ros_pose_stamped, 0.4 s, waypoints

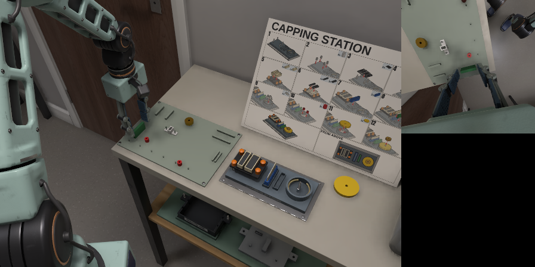R 516 -68 45, 1 0 -100, -81 59 -1, 55. Base. Camera -205 -255 775, 67 1 -74, -5 -100 -6
pose: {position: {x: 0.5162, y: -0.0676, z: 0.0452}, orientation: {x: -0.455, y: 0.890, z: -0.003, w: 0.003}}
gripper: {position: 0.0549}
base: {forward: 0.0000, left: 0.0000, turn_left: 0.000}

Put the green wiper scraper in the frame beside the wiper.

pose: {position: {x: 0.5162, y: -0.0677, z: 0.0385}, orientation: {x: -0.456, y: 0.890, z: -0.003, w: 0.004}}
base: {forward: 0.0001, left: 0.0000, turn_left: 0.000}
